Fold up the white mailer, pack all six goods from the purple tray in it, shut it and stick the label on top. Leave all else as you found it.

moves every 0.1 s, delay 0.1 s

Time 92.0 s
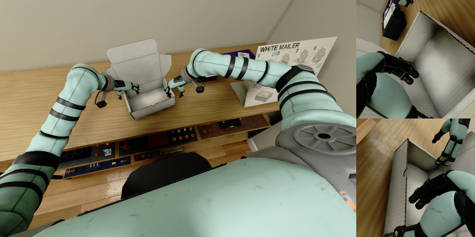C562 R504610342501600502401501512036t513514605i518564606m504564605e593564322 L447611347488597522415501448071t512506604i518423605m504422605e401593264 E483558

R560501467498525500500 L546481517496477494500t500496500e533495531
R554501470498522500500 L548481517497476495500t500496500e536493530
R531500481499513500500 L548481517497476495500e539490529
L547481517497476494500t500498500e540485528
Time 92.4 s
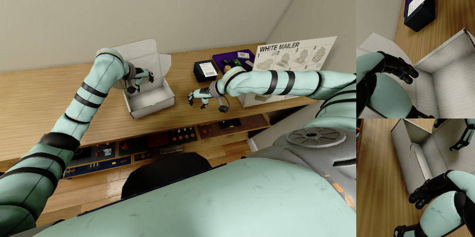C562 R527610330500600500411499545036t513514605i518564606m504564605e617554304 L467602354490599511439502421067t513501604i518422605m504422605e413589277 E483558

L546482517497477494500e534474529
L546482517497477495500e530462530
L547481517497476495500e534457528
L542482515498478495500e539465520
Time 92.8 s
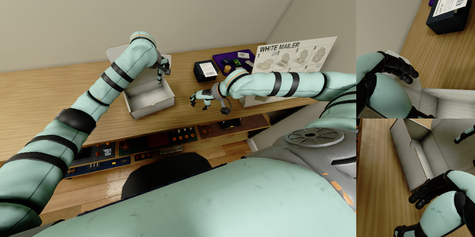C562 R528610329500600500411500546036t513514605i518564606m504564605e619552302 L489595362496600502471500404065t513500605i518422605m504422605e429577290 E483558

L524489507499487497500
R500498498 L507495500
hold
L497499499501500499500
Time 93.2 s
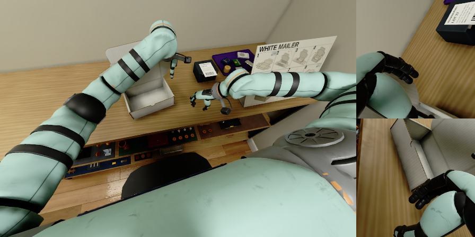C562 R527610329500600500411500546036t513514605i518564606m504564605e618552302 L498591365499600499487499401065t513500605i518422605m504422605e440568296 E483558

hold
hold
hold
L500499497
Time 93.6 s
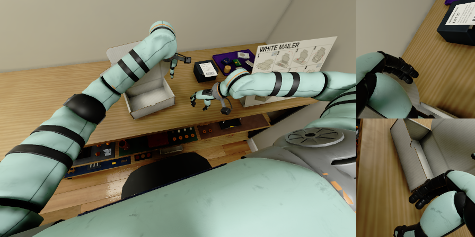C562 R528610329500600500411500546036t513514605i518564606m504564605e619552302 L498591366500600500487500401065t513500605i518422605m504422605e440568296 E483558

hold
hold
hold
L499499498
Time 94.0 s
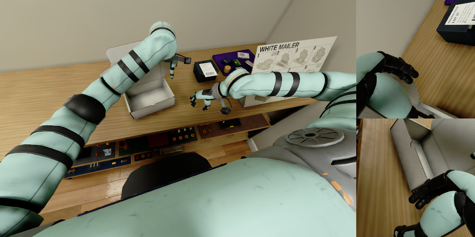C562 R528610329500600500411500546036t513514605i518564606m504564605e619552302 L498592365500600500487500401065t513500605i518422605m504422605e440568296 E483558

hold
Re500508498 L499498498
Re500525493
Re499537489
R499499499e497545486
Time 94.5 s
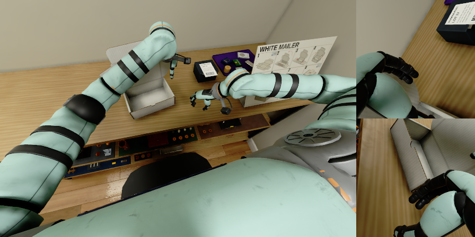C562 R528610329500600500411500546036t513514605i518564606m504564605e619557300 L498592365500600500487500401065t513500605i518422605m504422605e440568296 E483558

Re492550484
Re487553482
Re481553482
Re474553481
